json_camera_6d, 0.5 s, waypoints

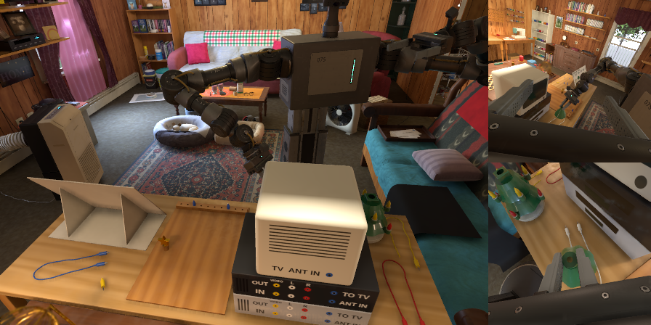R 107 75 1054, 57 82 7, -58 46 -67, 22. L 498 -347 888, -94 30 -15, -29 -51 81, 110. Camera 1600, -3 -84 -54
{"right": {"position": [0.107, 0.075, 1.054], "rotation": [0.584, -0.335, -0.739, -0.583, 0.461, -0.669], "gripper": 0.022}, "left": {"position": [0.498, -0.347, 0.888], "rotation": [-0.165, -0.808, -0.566, -0.290, -0.509, 0.811], "gripper": 0.110}}

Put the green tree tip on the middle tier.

{"right": {"position": [0.305, 0.057, 0.998], "rotation": [0.631, -0.381, -0.675, -0.479, 0.492, -0.726], "gripper": 0.013}, "left": {"position": [0.499, -0.347, 0.888], "rotation": [-0.165, -0.807, -0.567, -0.291, -0.509, 0.810], "gripper": 0.110}}
